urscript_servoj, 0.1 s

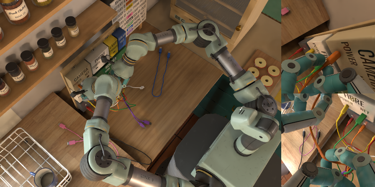R joints 108 17 -98 78 -79 65 -56, 584 69 277, 13 59 -80, 12 -81 -58, 12, tips 0 28 101, 7 0 143, -7 1 143. L joints 119 28 -113 93 -126 79 52, 664 155 286, 63 6 -77, 77 6 63, 21, tips 0 -28 101, 12 -7 146, -12 -7 146. Torso joints 385. Base. Camera 148 435 1333, 27 -36 -89, -77 -64 2
servoj([1.8789, 0.3023, -1.7058, 1.3694, -1.3756, 1.1410, -0.9708]) # right
rq_move(233) # right
set_thumb([0.000, 0.028, 0.101]) # right
set_index([0.007, 0.000, 0.143]) # right
set_middle([-0.007, 0.001, 0.143]) # right
servoj([2.0754, 0.4822, -1.9666, 1.6279, -2.1974, 1.3771, 0.9126]) # left
rq_move(217) # left
set_thumb([0.000, -0.028, 0.101]) # left
set_index([0.012, -0.007, 0.146]) # left
set_middle([-0.012, -0.007, 0.146]) # left
set_torso([0.385])
set_base([0.000, 0.000, 0.0000])

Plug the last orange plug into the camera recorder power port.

rq_move(255) # right
set_index([-0.002, -0.001, 0.138]) # right
set_middle([0.002, -0.001, 0.138]) # right
rq_move(218) # left
set_thumb([0.000, -0.028, 0.102]) # left
set_base([0.000, 0.000, -0.0002])
